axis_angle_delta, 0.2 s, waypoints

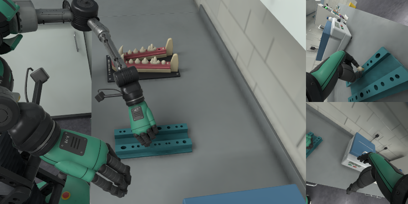R 427 -278 323, 0 0 -100, 100 0 0, 96, tips 15 -12 123, 21 106 124, 4 106 125, -13 107 122, -28 104 102. L 515 11 58, 34 5 -94, -17 99 0, 5, tips 15 -33 124, 15 -61 126, 7 -44 70, -9 -40 62, -21 -39 56. Camera 537 -549 800, -1 70 -71, 100 4 3

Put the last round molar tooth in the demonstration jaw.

right position: 0.0 0.0 0.0; rotation: -0.11 -0.21 -0.97 0.1
left position: 0.1 1.4 3.6; gripper: 0.0; thumb: 0.1 -0.7 -0.2; index: 0.1 0.7 -0.2; middle: 0.0 0.0 -0.1; ring: 0.0 0.0 -0.1; little: 0.0 -0.1 -0.1
